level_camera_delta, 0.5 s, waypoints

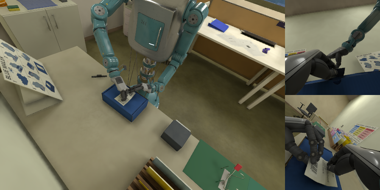R -21 637 481, 15 95 -28, 46 -31 -83, 0, tips 15 42 123, 22 51 125, 5 49 125. L 17 633 545, -92 29 -26, 13 85 51, 0, tips 15 -43 124, 22 -53 125, 4 -58 125. Base. Camera 728, 11 77 63, 99 -15 0

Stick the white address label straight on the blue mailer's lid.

R499513500500500500501t505535479i497474485m500488493 L500500500500500500500t502489495i499511495m501503498 B500500500
